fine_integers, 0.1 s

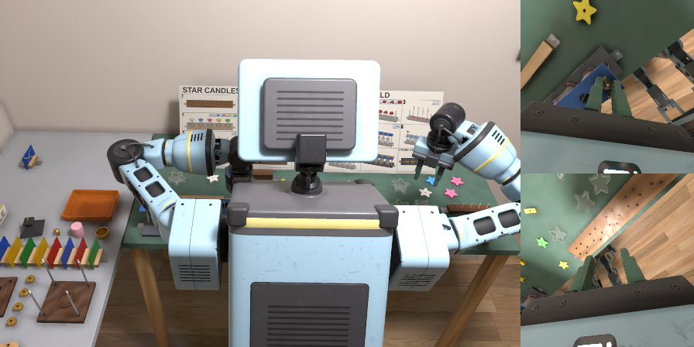R 350 -375 251, 0 0 -100, -51 -86 0, 44. L 361 160 123, 0 0 -100, -82 -58 0, 15. Base. Camera -614 109 1164, 73 0 -68, 1 -100 1
34974,-37536,25140,30265,-8286,-55,4374,36145,15955,12270,27904,-14404,65,1500,0,0,0

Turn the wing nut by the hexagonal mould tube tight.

34963,-37547,25121,30265,-8287,-58,4374,36146,15939,12300,24582,-19589,22,0,-2,-16,-1
